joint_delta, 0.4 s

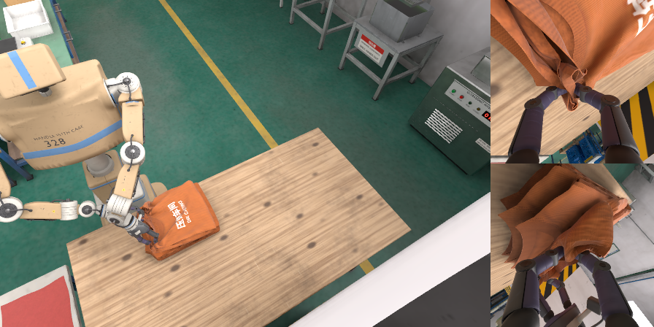R joints 49 11 -109 79 12 -13 11, 370 110 898, 36 81 -45, -53 58 62, 0, tips 0 -18 144, 0 -1 144. L joints 67 -12 -82 30 -66 -47 8, 514 116 898, 35 28 -89, 35 85 40, 3, tips 0 7 145, 0 -12 145. Torso joints 624. Base. Camera 1076 265 2178, -49 26 -83, 46 89 1

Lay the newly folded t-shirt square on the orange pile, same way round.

R479507541500468502584500t500531483i500462466 L498495498489510502491497t500470479i500544468 B500500500
